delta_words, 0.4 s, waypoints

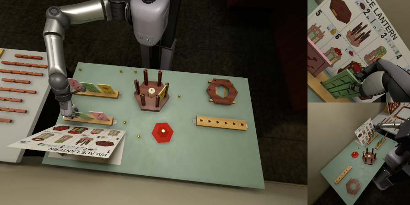R -396 705 207, 1 100 5, -11 5 -99, 0, tips 12 31 105, 20 42 106, 5 43 105, -8 34 51. Base. Camera 865, 1 93 36, 100 -1 0

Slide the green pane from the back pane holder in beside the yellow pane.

R up 63 tipnear 1t501512496i498493498m500496499r500500498 B500500500
